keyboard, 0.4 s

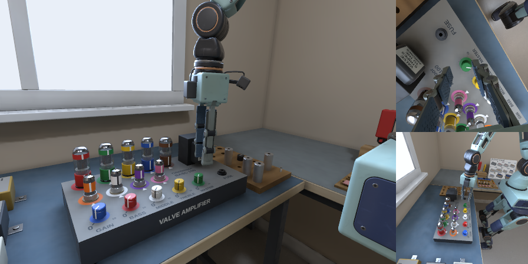R 21 164 463, 0 100 0, 31 0 -95, 39. Base. Camera 297, 1 24 97, 100 -5 0

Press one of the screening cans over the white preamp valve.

> d77 r24 w69 e22 x1
